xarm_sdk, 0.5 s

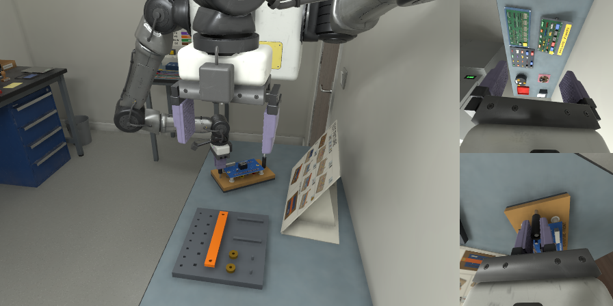R -109 -127 96, 0 0 -100, -82 -57 0, 16. L 609 90 606, 0 0 -100, 0 100 0, 94. Base. Camera 948 179 779, -84 -21 -50, -24 97 0
right.set_servo_cartesian([-108.6, -126.8, 95.7, -180.0, 0.3, -55.2])
right.set_gripper_position(146)
left.set_servo_cartesian([608.8, 89.5, 606.2, 180.0, 0.0, -179.9])
left.set_gripper_position(850)
base.move(0.0, 0.0, 0.0)

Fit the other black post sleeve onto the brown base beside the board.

right.set_servo_cartesian([-108.2, -127.5, 71.4, -180.1, 0.3, -55.3])
right.set_gripper_position(82)
left.set_servo_cartesian([608.8, 89.5, 606.4, 180.0, 0.0, -179.9])
base.move(0.1, 0.0, 0.0)
